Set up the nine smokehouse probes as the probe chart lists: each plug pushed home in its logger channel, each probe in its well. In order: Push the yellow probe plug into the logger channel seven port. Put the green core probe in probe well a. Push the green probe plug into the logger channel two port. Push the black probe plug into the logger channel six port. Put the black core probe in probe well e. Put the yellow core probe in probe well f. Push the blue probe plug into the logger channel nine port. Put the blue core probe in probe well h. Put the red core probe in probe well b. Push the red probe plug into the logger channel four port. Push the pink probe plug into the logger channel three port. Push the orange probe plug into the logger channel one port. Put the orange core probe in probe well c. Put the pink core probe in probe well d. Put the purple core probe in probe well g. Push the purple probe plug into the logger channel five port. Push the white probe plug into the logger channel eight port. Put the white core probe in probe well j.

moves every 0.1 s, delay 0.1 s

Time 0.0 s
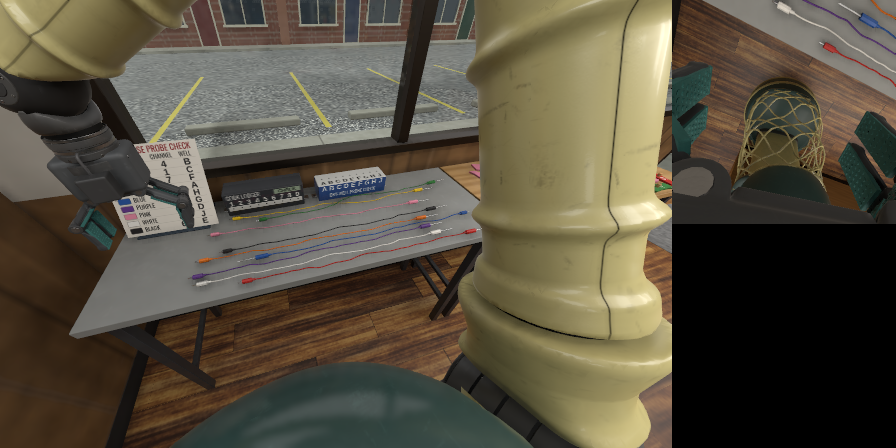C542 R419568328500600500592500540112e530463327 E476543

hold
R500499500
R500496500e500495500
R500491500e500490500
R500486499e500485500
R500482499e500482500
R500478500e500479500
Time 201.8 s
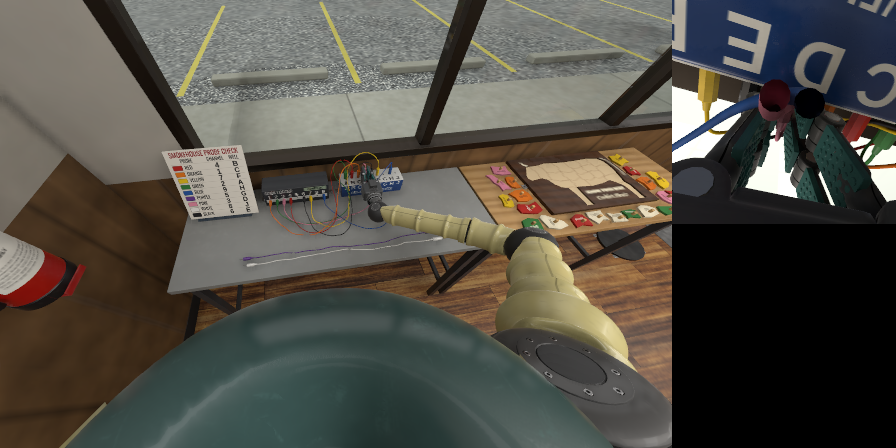C554 R536680452486499599401500486013e634635329 E494555

R500500500499500500506
hold
hold
hold
hold
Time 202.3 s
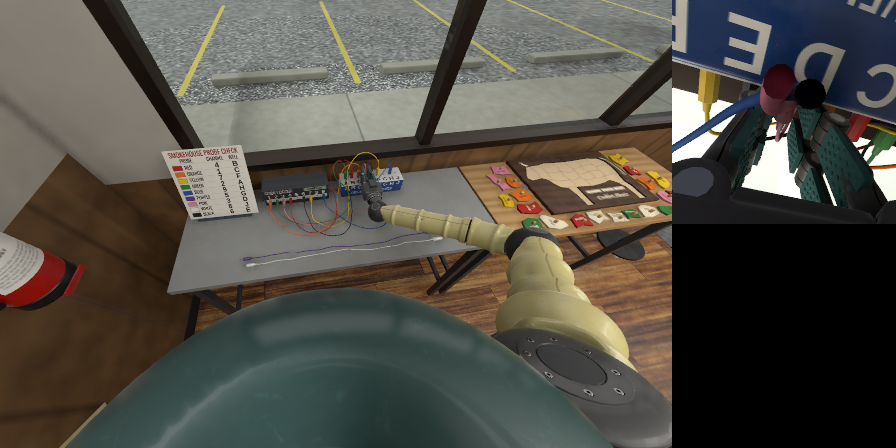C554 R536680452486500599401500486019e634635329 E494555

hold
hold
R506489477
R513479455
R517478445e535486472
R515482447e532488471
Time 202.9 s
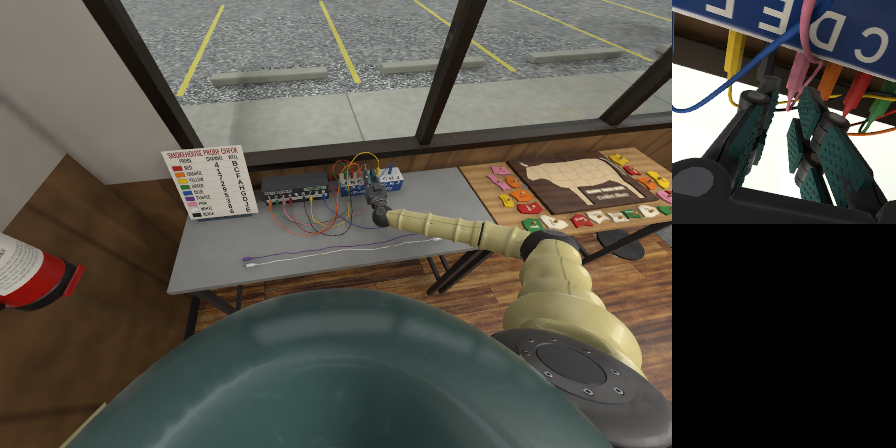C554 R541673437486500599401500486019e644630321 E494555

R514487454500495503500e532485470
R515489462500490507500e533480469
R515491469500483511500e532477468
R513492475501478514500
R512495480502476512500
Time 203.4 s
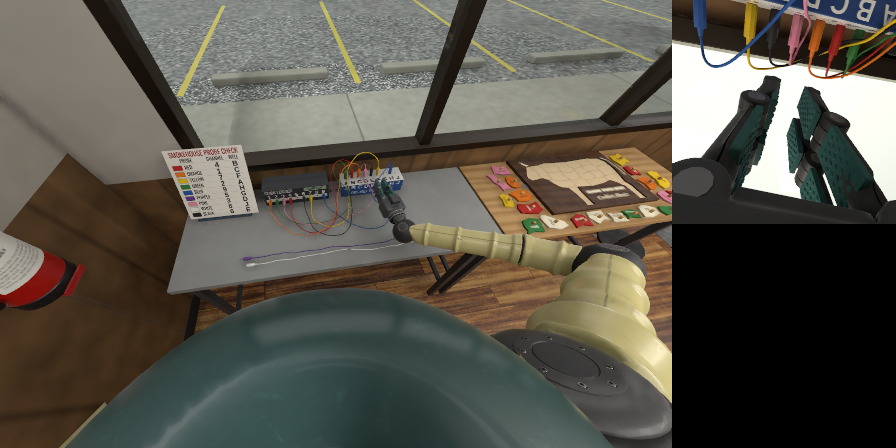C554 R548667418465497594408485465019e661620305 E494555

R511498483503477508500e518473487
R512499484504477502500e515469494
R513498484505477496500e513470494
R515500484506478491500
R516500485506478488500
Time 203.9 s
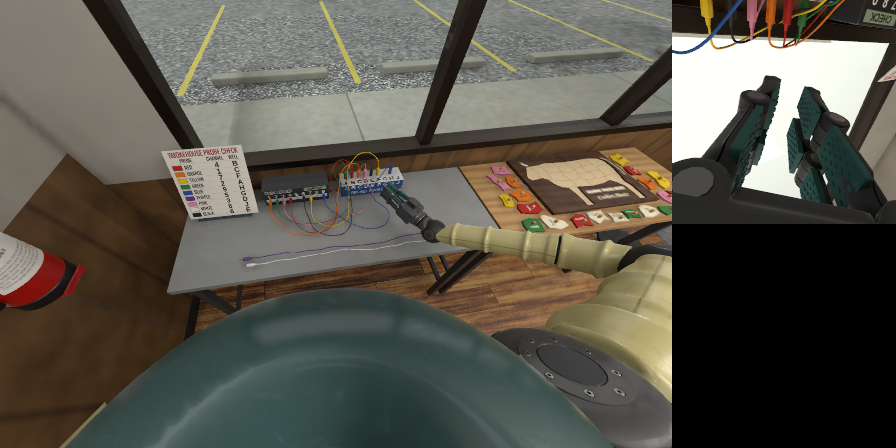C554 R555666408431491572429488430019e669605299 E494555

R517502486505479485500
R519504486505479482500
R520505486505480479500
R522506487504481477500
R521507488503482477500
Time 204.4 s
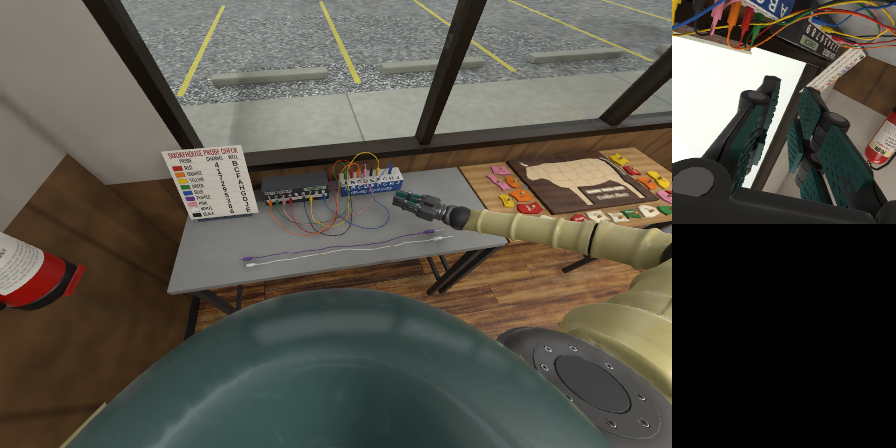C554 R566668401410513542459514410019e673590296 E494555

R521508489502484477500
R521508489501485477500
R521508489500486476500
R521509489500488475500
R521508489499490475500
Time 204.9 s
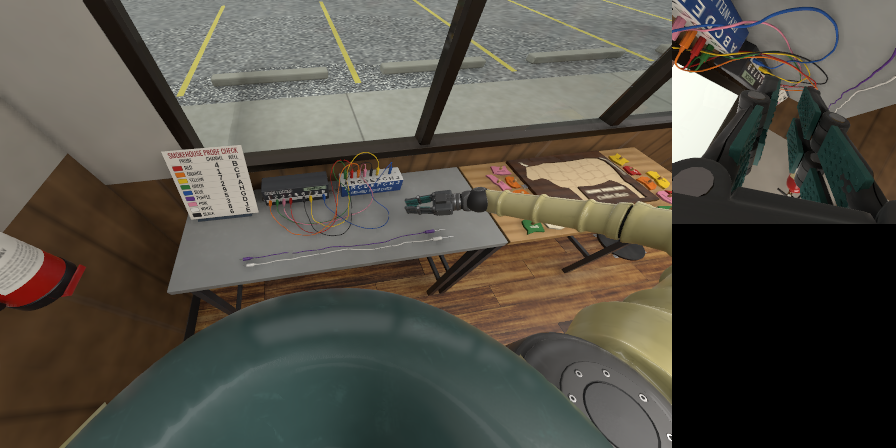C554 R577673394416550520493526404019e675577295 E494555

R521506490498492475500e502480499
R520505491498493475540e500482499
R521505490497497474540
R522506490495501472540
R521509490495503471527
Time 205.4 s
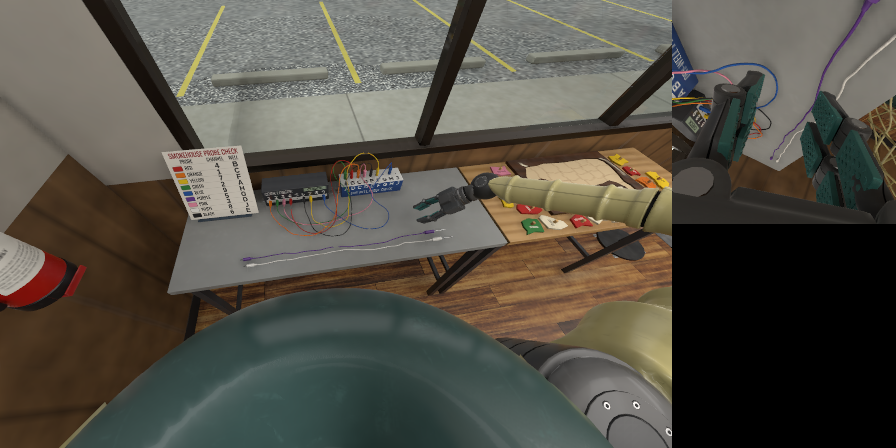C554 R589677389445583510511519402062e675568295 E494555

R520512491494504471500
R517517493493506471500
R513521496493506471500
R507525499494505476500e470481550
R503526500496503482500e472491544
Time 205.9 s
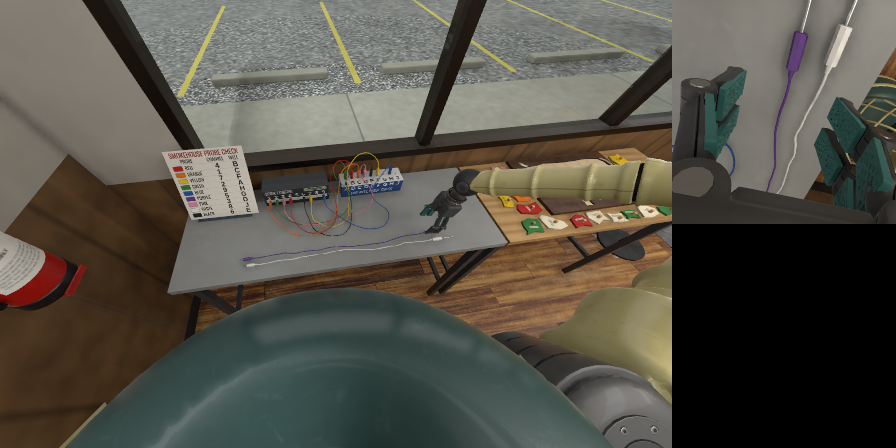C554 R597686385491600502507503400072e666556312 E494555

R500518499498502489500
R499506500
R500500500500500499500
hold
R500500500500499500460
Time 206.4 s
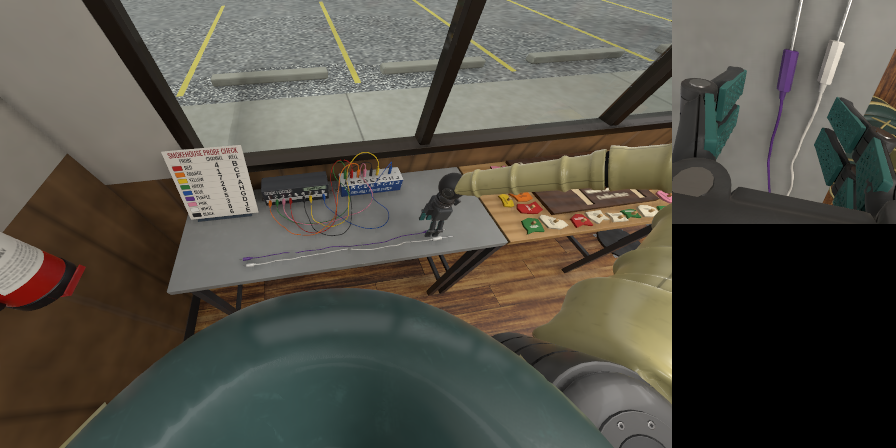C554 R598691385500600500506500400072e661555320 E494555

R504507501500497500460
R508516502500495500460
R506520502500496500466
R502518501
R500514500
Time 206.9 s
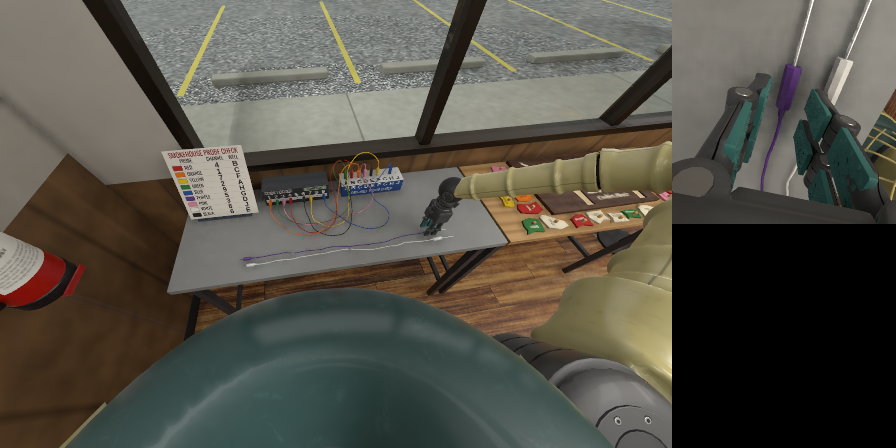C554 R600699386500600500511500401032e659557323 E494555

R499510499
R499507499
R499505499
hold
R500502500
R500502500500500500474
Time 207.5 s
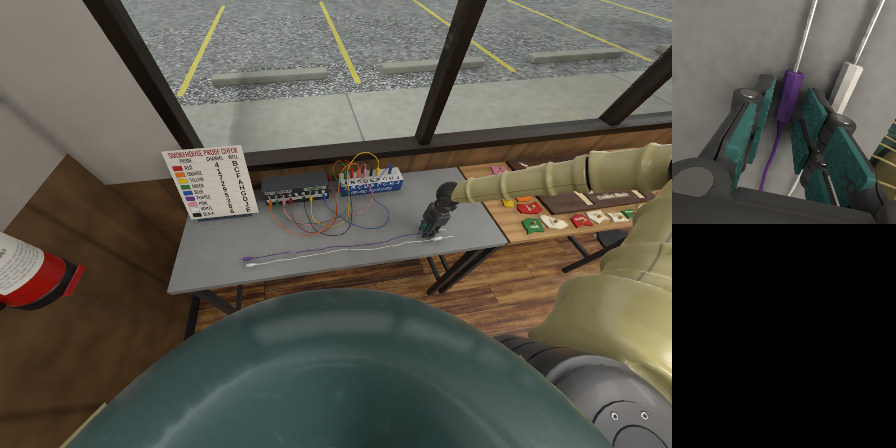C554 R600702386500600500511500401026e658558325 E494555

hold
hold
hold
hold
hold
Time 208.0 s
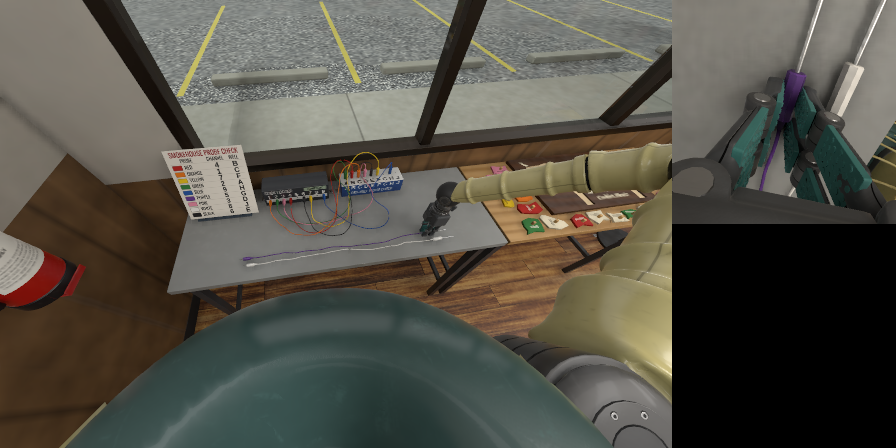C554 R600702386500600500511500401012e658558325 E494555

R496484499501499505500e513501482
R492468500503498511500
R489464501504496519500
R487470504505495524500
R486475509505495527500
